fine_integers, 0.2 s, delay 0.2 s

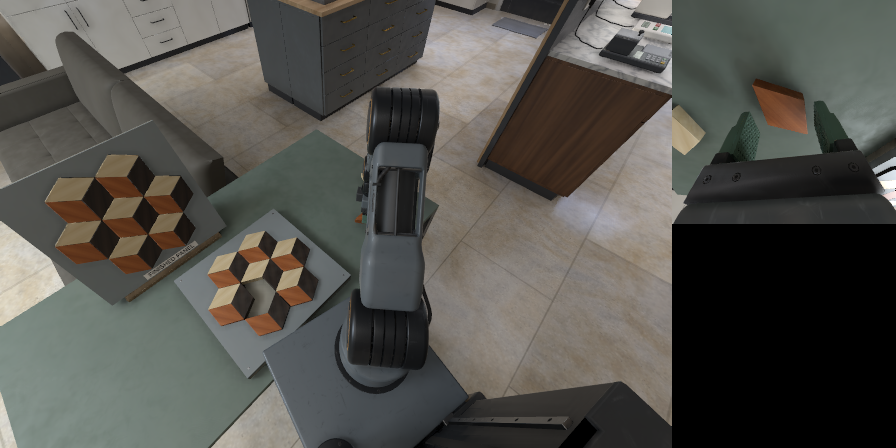R 410 -264 879, 0 0 -100, -70 71 0, 68. Base. Camera 1 128 1600, 48 -31 -82, -54 -84 0
41006,-26418,87925,-11974,29038,-33,6811,0,0,0

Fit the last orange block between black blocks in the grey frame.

40996,-26413,86616,-11969,29044,-24,6811,13,0,2
